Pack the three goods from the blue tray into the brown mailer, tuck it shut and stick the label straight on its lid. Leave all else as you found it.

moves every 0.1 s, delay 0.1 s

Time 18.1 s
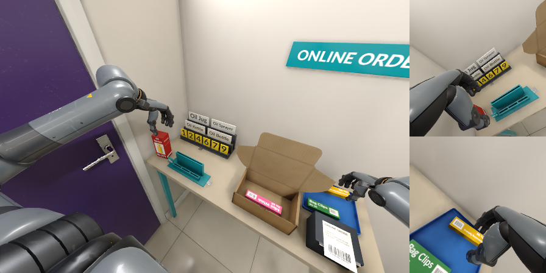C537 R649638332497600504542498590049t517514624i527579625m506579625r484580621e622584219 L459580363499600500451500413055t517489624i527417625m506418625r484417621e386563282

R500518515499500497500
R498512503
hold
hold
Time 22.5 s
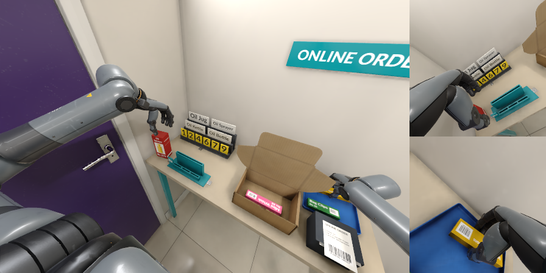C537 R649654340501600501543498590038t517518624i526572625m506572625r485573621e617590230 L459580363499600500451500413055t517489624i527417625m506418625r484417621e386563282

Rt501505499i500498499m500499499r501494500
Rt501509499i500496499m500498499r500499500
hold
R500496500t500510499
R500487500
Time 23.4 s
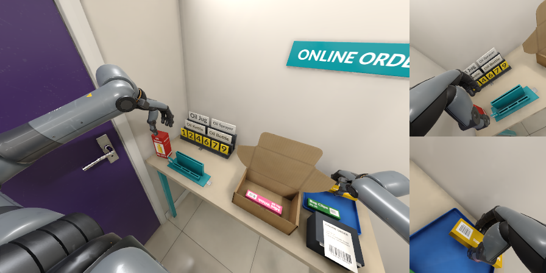C537 R649644337500600503544497590036t517519624i526571625m506571625r485571621e619587225 L459580363499600500451500413055t517489624i527417625m506418625r484417621e386563282

R502473444504499504500
R496477440504498503500
R484480443
R471484448500498500500
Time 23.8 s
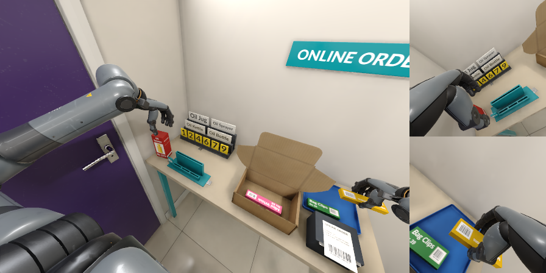C537 R650631315497600509542494590035t517519624i526571625m506571624r485571621e624576200 L459580363499600500451500413055t517489624i527417625m506418625r484417621e386563283

R458488455499497498500
R449492463498497497500
R442495475498498497500
R439497490498498498500
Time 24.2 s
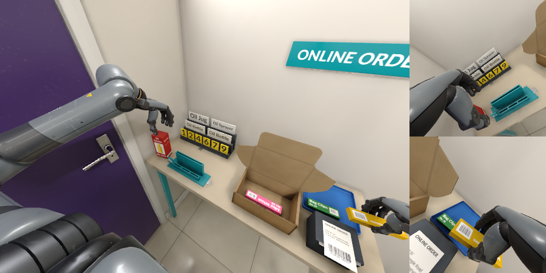C537 R634625295500600508539492592035t517519624i526571625m506571624r485571621e621559180 L459580363499600500451500413055t517489624i527417625m506418625r484417621e386563283

R440498507498498499500e505522510
R444499522499498499500
R447499532500497500500
R448500536
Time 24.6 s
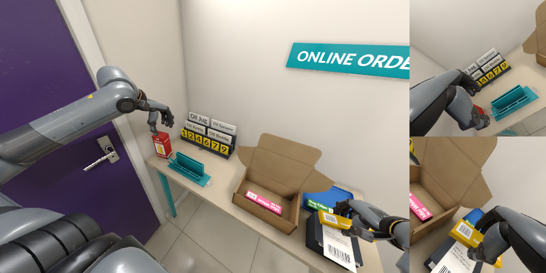C537 R609625297503600507537493593035t517519624i526571625m506571624r485571621e622568183 L459581363499600500451500413055t517489624i527417625m506418625r484417621e386563282

R449499537500498500500
R449500537500498500500e494536560
R449500537500498500500e490528561
R449499537501498500500e484523561
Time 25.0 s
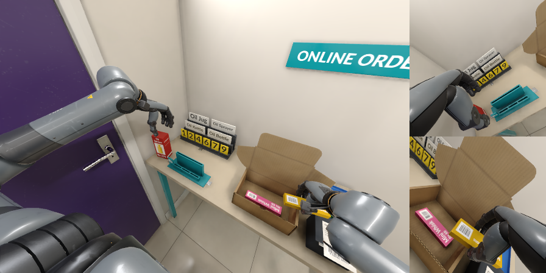C537 R586625313502600506534493594035t517519624i526571625m506571624r485571621e621588207 L459581363499600500451500413055t517489624i527417625m506418625r484417621e386563282

R455499532e482516551
R466500523500499501500
R480500513
R493500504
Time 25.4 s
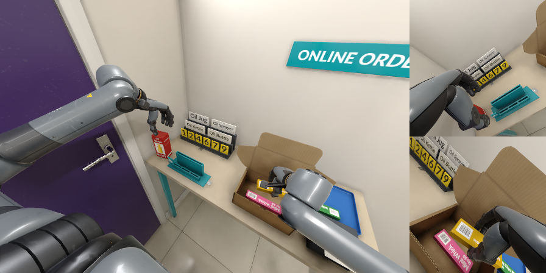C537 R566624326502600506532493595035t517519624i526571625m506571624r485571621e614595229 L459580363499600500451500413055t517489624i527417625m506418625r484417621e386563282

R499499500501499500500
hold
hold
hold
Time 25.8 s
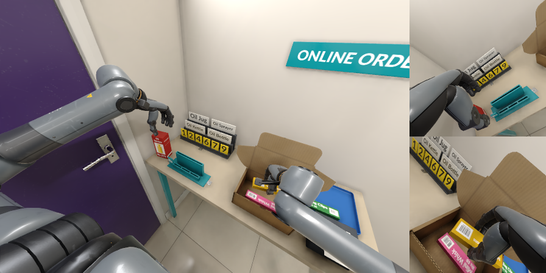C537 R564624328502600507531493595035t517519624i526571625m506571624r485571621e613595232 L459580363499600500451500413055t517489624i527417625m506418625r484417621e386563282

R500507501499503500500
R501515501499506501500
R501524501499508501500
R500531501498510501500
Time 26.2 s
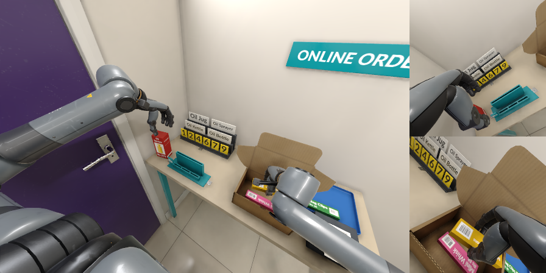C537 R565628328502600506535494593035t517519624i526571625m506571624r485571621e612597232 L459580363499600500451500413055t517489624i527417625m506418625r484417621e386563282

R500534502498511501500
R500533502498510501500e490512504
R500529501499508500500e492509503
R500524500499506500500e493508501
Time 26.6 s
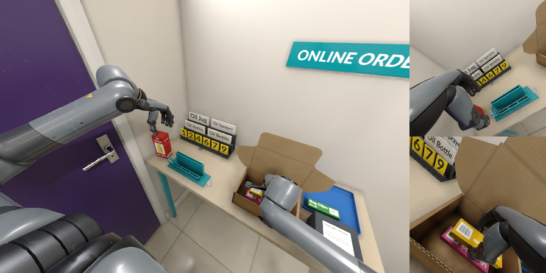C537 R564642329501600502549497587035t517519624i526571625m506571624r485571621e607603233 L459580363499600500451500413055t517489624i527417625m506418625r484417621e386563282

R500515500
R501507500500501500500m500498500
R500503500
hold
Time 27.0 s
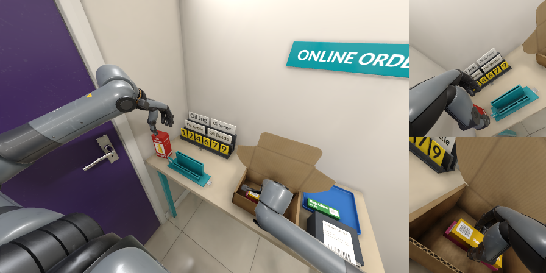C537 R565649329501600501554498584035t517519624i526571625m506571625r485571621e605605233 L459580363499600500451500413055t517489624i527417625m506418625r484417621e386563282

hold
R500500500t500506499i500497500m500498500 L504503501499500495500t500497500i500503500m500503500r500503500
Rt500502500i500499500m500499500 L508506502498501490500t500492500i499508500m500508500r501508500
R500499500t500499500i500501500m500501500r500501500 L513510503497501484500t500488500i499512500m500512500r501512500
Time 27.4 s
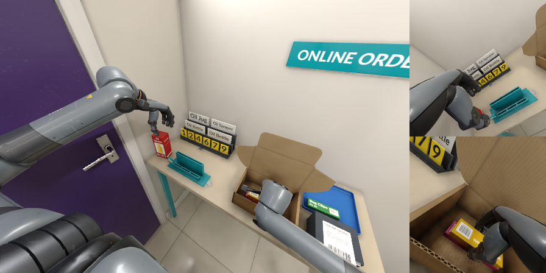C537 R564649329501600502554498584036t516519624i526571625m506571625r485571621e605605233 L460581363504600499450502413052t517488624i527419625m506419625r484419621e386564282

R500497500t500499500i500501500r500502500 L518513503496501480500t500489500i499512500m500512500r501512500
R500488499501496500500t500498500i500502500m500502500r500503500 L521513503495502478500t500490500i499505500m500505500r500505500
R501477499502492499500t500498500i500503500m500503500r500503500 L523513503495502477500t500497500i499505500m500505500r500505500
R502462498502488499500t500495500i501506500m500507500r499506500 L527512503495502477500t500497500
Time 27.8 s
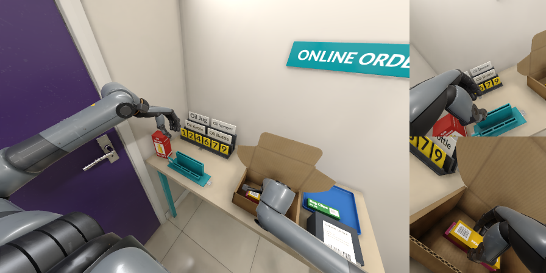C537 R565645329501600503550497586040t516517624i526573625m506573625r485574621e606605233 L470586364533594492450511414028t517475624i526430625m506431625r485430621e386570281

R506452495502485499500t500497500i501506500e521476491 L530512503495501478500t500499499i500503499m500502499e504513503
R522460484502488499500e526474474 L534510503495501479500t500493498i500505499m500503499
R540476472502494499500e526476455 L537507503495502482500t500499500i500501500m500501500
R550489465501499500500r500501500e523477444 L540504502495502485500t500497500i500503500m500501500
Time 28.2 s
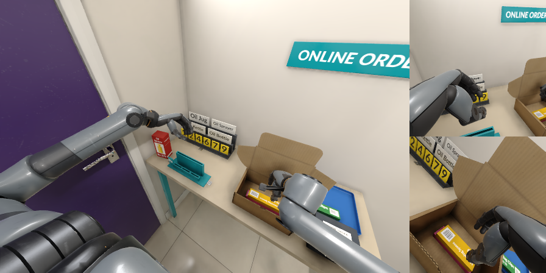C537 R572629324502600506534493594049t516513624i526579625m506580625r485579621e615596227 L485591365561577484453520414020t517471623i525435624m506434624r486433621e388577282

R554497462500502500500e517474440 L541501501495502488500t501494499i500504499m500502500
R555500462499504500500t501501500e512469440 L540498502495502492500t500501500i500499500m500499500
R554500463499504500500e507461442 L539495502496502495500
R555501466500503500500 L539493501497502497500t499505501
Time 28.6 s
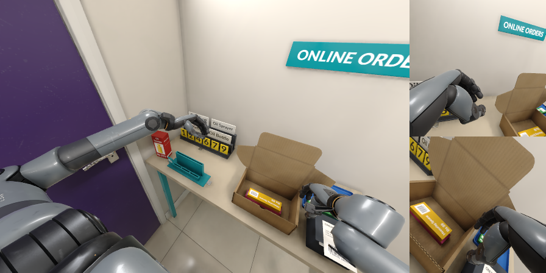C537 R595627308503600507537493593049t517514624i526579625m506580625r484580621e622584201 L503590366572565476453521414016t517469623i525437624m506435624r486433621e392576292

R557502472500503501500 L540490500497502500500
R560504489501504503500 L539489501497501502500
R561505509501505504500 L539489502497501502500
R553510532499505505500 L539489502497502502500
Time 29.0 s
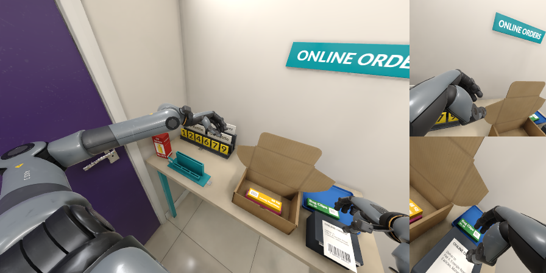C537 R621628300500600508542493590049t517514624i526579625m506580625r484580621e622568185 L520586366571564471450517415022t517472623i525435624m506434624r486433621e399569306

R537516547496505505500 L540489502497502502500
R507526548488505504500 L540490502497502502500
R483533540481504503500 L538489501497502501500
R480530524486502501500e495517548 L529491500498501501500
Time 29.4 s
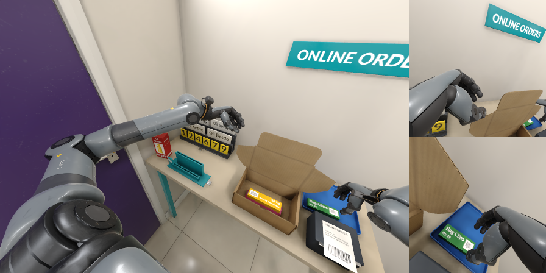C537 R631637317492600495549508587049t517514624i526579625m506580625r484580621e623579202 L538582366568564465446511416022t517472623i525435624m506434624r486433621e412573318

R488522509494501499500 L519493500499501501500
R496511500 L509495498
L503497497
L500500499
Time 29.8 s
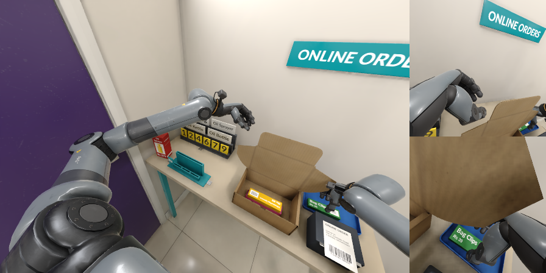C537 R627645321492599486550516585049t517514624i526579625m506580625r484580621e622585215 L546579366567564463445509417022t517472623i525435624m506433624r486433621e421575324

hold
hold
hold
R500506499
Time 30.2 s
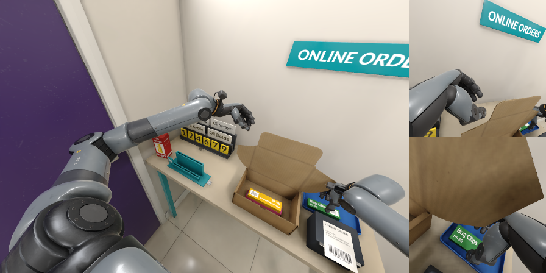C537 R627645321492599486550516585049t517514624i526579625m506580625r484580621e622585215 L546579366567564463445509417022t517472623i525435624m506433624r486433621e421575324

R499512499
R499515500
R500514500
R500513499
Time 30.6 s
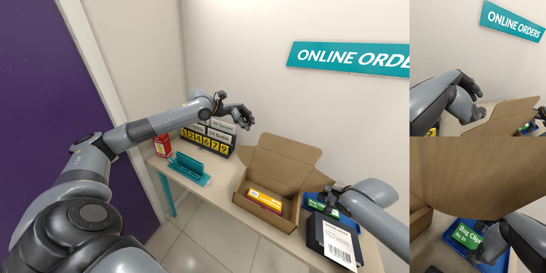C537 R626650321492599486550516585049t517514624i526579625m506580625r484580621e621587215 L546579366567564463445509417022t517472623i525435624m506433624r486433621e421575324

R499510499
hold
R500505499500501500500
R500505499
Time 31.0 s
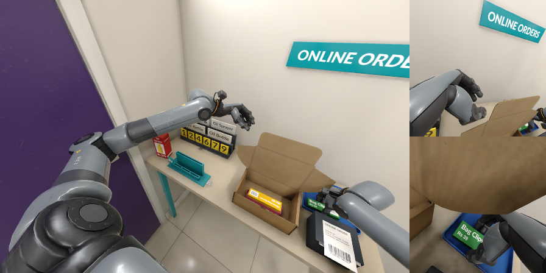C537 R627652321492599486550516585049t517514624i526579625m506580625r484580621e621588216 L546579366567564463445509417022t517472623i525435624m506433624r486433621e421575324

hold
R500504499
R500501499
R500499499
R501498501
R503498504
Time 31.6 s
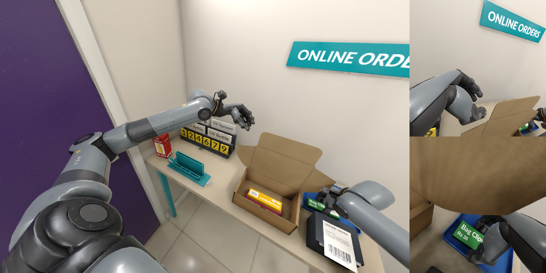C537 R626652320492599486550516585049t517514624i526579625m506580625r484580621e621588216 L546579366567564463445509417022t517472623i525435624m506433624r486433621e421575324

R504499507
R504500507501500499500
R501501503505500497500
R499503498509500495500
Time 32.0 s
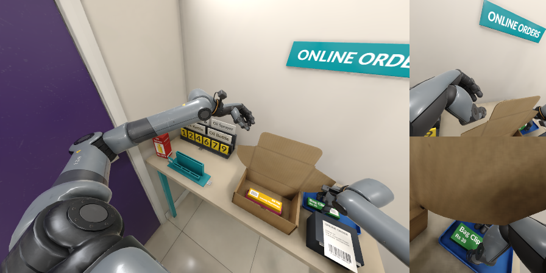C537 R628652323492599487551516585049t517514624i526579625m506580625r484580621e621588218 L546579366567564463445509417022t517472623i525435624m506433624r486433621e421575324

R498502496507500496500
hold
hold
hold
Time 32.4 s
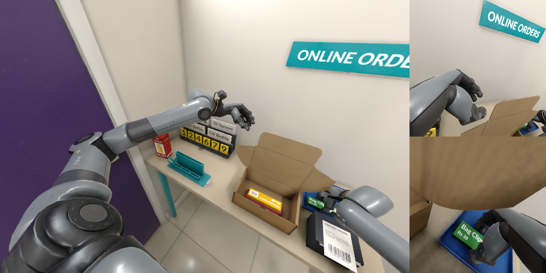C537 R628653323497600495551505586049t517514624i526579625m506580625r484580621e620590213 L546579366567564463445509417022t517472623i525435624m506433624r486433621e421575325

R500501500
hold
hold
R500501499
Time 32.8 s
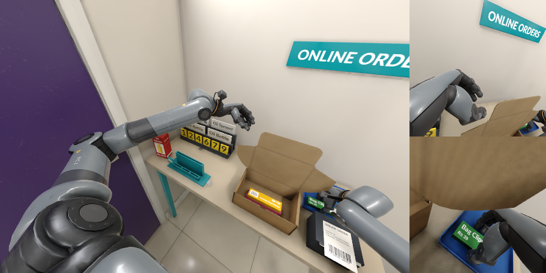C537 R628653322497600495551506586049t517514624i526579625m506580625r484580621e620590213 L546579366567564463445509417022t517472623i525435624m506433624r486433621e421575324

R500501500
hold
hold
Rt500503500i500497500m500496500r500497500
Rt500505500i500495500m500494500r500495500
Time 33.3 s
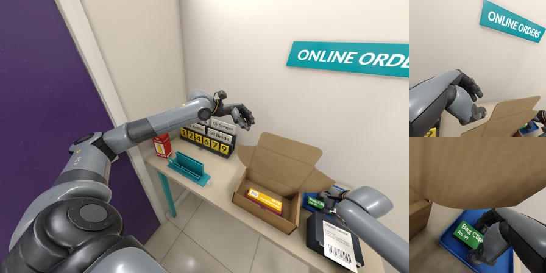C537 R628653322497600495551506586049t517514624i526579625m506580625r484580621e620590213 L546579366567564463445509417022t517472623i525435624m506433624r486433621e421575324

Ri500495500
Rt500504500i499495500m500494500r500495500
Rt500504500i499494500m500494500r500495500
Rt500499500m500494500r500495500
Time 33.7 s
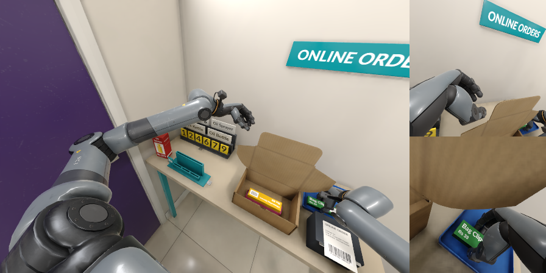C537 R628653322497600495551506586039t517518624i526574625m506574625r485575621e620590213 L546579366567564463445509417022t517472623i525435624m506433624r486433621e421575324

Rt500502499i500499499m500499499r501494500
Rt500508499i500498499m500499499
R500498500t500511498i500498499
R500490500r500499500
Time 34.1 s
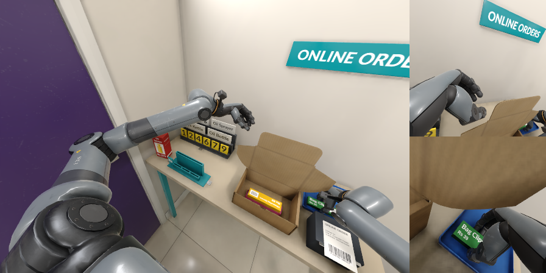C537 R628653322497600495551506586037t517518624i526572624m506571625r485569621e620590213 L546579366567564463445509417022t517472623i525435624m506433624r486433621e421575324

R501479499501500500500i500496499m500498499r500498499
R506465493503499500500m500497499
R510455485505498501500t500508499e510472475
R512454470508497501500i500496500r500498500
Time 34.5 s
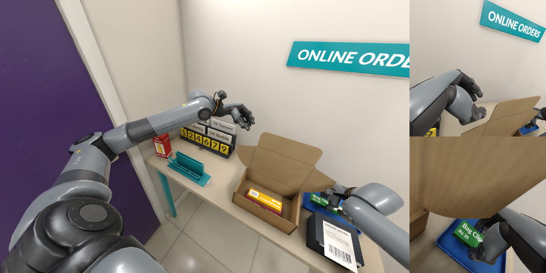C537 R629644321497600497551504586036t517519623i526572624m506571625r485569621e622586210 L546579366567564463445509417022t517472623i525435624m506433624r486433621e421575324

R507460456510496500500
R485472451506495498500
R461483455500495496500
R444491475498495496500
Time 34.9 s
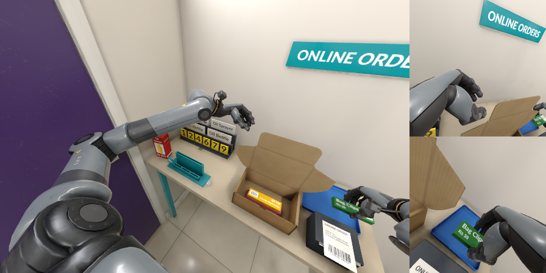C537 R630628305498600509546493589036t517519623i526572625m506571625r485570621e623570189 L545579366567564463445509417022t517472623i525435624m506433624r486433621e421575324

R437495497498495497500
R439498518498496499500e505533529
R443500531499496500500
R444500538499496500500
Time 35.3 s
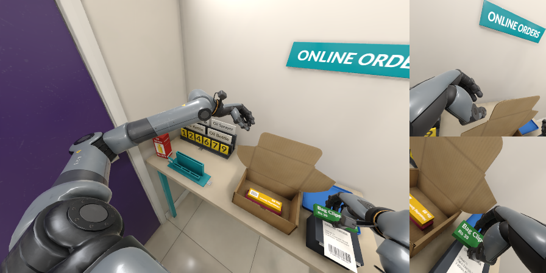C537 R605624302503600507539493592036t517519623i526572625m506571625r485570621e624572190 L546579366567564463445509417022t517472623i525435624m506433624r486433621e421575324

R444500539500496500500
R444499539500497500500e487529563
R446500537500497500500e483520561
R457500529500497501500
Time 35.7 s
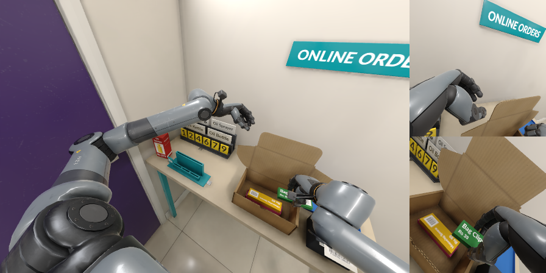C537 R580624319503600506534493594036t517519623i526572625m506571625r485570621e620589216 L546579366567564463445509417022t517472623i525435624m506433624r486433621e421575324

R471500520501498501500
R486500509501499500500
R496499502
hold
